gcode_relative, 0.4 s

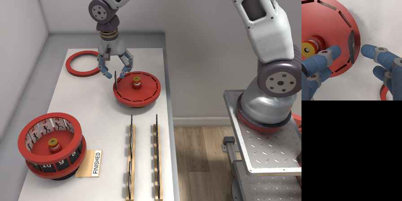R 782 -163 157, -5 1 -100, 100 -8 -5, 27, tips 18 -22 147, 18 21 147, -18 41 147, -18 -41 146. Base. Camera 677 619 807, -2 -70 -72, -100 3 0

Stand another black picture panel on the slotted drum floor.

G91 G1 X-3.7 Y5.6 Z30.8 A0.0 B0.0 C0.0 S29.3
